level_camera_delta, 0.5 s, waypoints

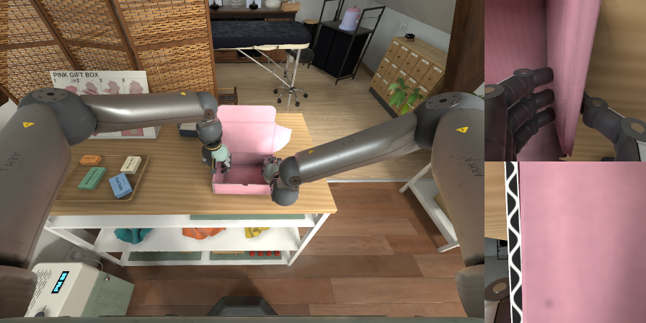R 124 568 483, 4 51 86, -100 0 4, 5, tips 0 -11 144, 23 11 145, 0 11 145, -23 0 141. L -97 587 493, 1 98 19, -100 0 4, 15, tips 0 16 143, 23 -19 146, 0 -17 146, -23 -15 145. Base. Head 0 49. Camera 1492, 0 75 66, 100 0 0

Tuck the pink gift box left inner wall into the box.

R501509499498500500495t500511496i500494498m500494498r500501501 L498501501500500500485t500484493i500508497m500512496r500512496 B500500500 E505497
